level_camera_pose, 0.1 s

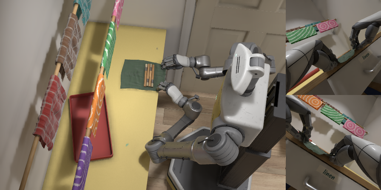R 125 1675 1080, -85 53 -3, -53 -85 -2, 0, tips 18 46 132, 25 59 135, 6 60 134, -11 57 131. L 107 1673 949, -63 57 52, 44 82 -37, 0, tips 18 -46 132, 24 -58 135, 6 -56 134, -11 -57 130. Base. Camera 2441, 0 88 47, 100 0 0
R531919520415553497447415498000t500500500i500500500m500500500r500500500 L527918487437557552544582463000t500500500i500500500m500500500r500500500 B500500500

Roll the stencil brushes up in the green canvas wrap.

Rt501512495i498491497m500498499 Lt500493498i499508497m500502499r500499500
